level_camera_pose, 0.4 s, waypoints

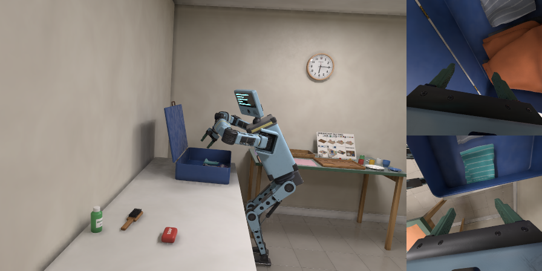R 161 443 2624, 0 100 0, -100 0 10, 90. L 43 429 2293, -56 82 8, 54 43 -72, 85. Base. Camera 662, 1 16 99, 100 -6 0
R540611906500600500400500510090 L511607823444582508554543428085 B500500500

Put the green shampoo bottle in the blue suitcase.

B501533500
